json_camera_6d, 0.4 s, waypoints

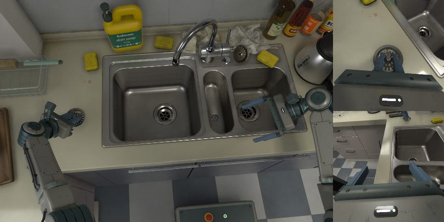R 287 40 885, -85 35 40, -20 -91 36, 110. L -356 23 1015, 33 -26 91, 87 47 -19, 21. Camera 1798, 0 -37 -93
{"right": {"position": [0.287, 0.040, 0.885], "rotation": [-0.487, -0.229, -0.843, -0.204, -0.909, 0.365], "gripper": 0.110}, "left": {"position": [-0.356, 0.023, 1.015], "rotation": [0.374, -0.846, -0.380, 0.865, 0.466, -0.186], "gripper": 0.021}}

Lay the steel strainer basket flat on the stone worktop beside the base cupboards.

{"right": {"position": [0.287, 0.041, 0.884], "rotation": [-0.485, -0.221, -0.846, -0.207, -0.911, 0.356], "gripper": 0.110}, "left": {"position": [-0.362, 0.027, 1.003], "rotation": [0.378, -0.843, -0.383, 0.860, 0.473, -0.191], "gripper": 0.022}}
